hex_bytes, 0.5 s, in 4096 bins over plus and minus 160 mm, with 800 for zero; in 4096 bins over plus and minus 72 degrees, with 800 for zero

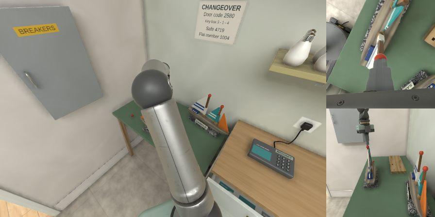R -3 495 605, 0 100 0, 7 0 100, 0. Head -19 41. Camera 1608, 0 66 75, 100 0 0

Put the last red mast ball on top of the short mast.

8D888E71D7FD7D7778A2E800800
